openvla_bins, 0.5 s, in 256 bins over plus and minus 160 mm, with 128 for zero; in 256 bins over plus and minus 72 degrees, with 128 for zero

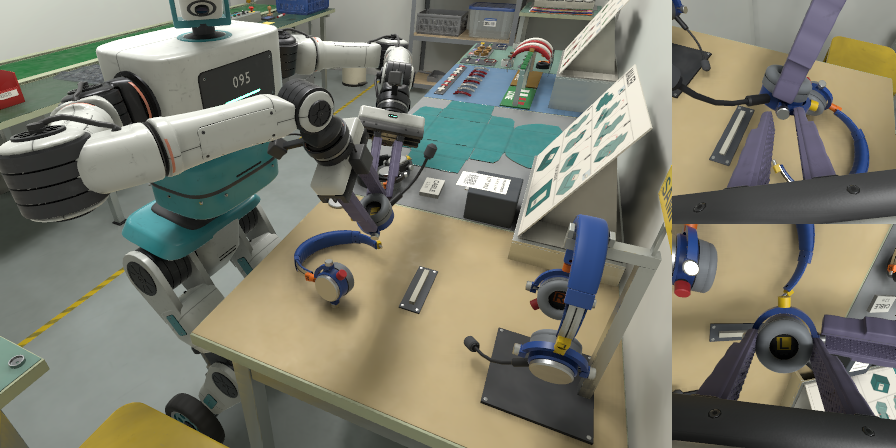R 66 -28 789, 42 50 76, 27 -86 42, 60. L 83 -61 840, -17 94 -30, -98 -19 -3, 23. Base. Camera 592, -1 -83 -56

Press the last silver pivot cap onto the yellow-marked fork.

120 130 122 141 122 112 87 126 107 150 137 125 130 126 128 128 128
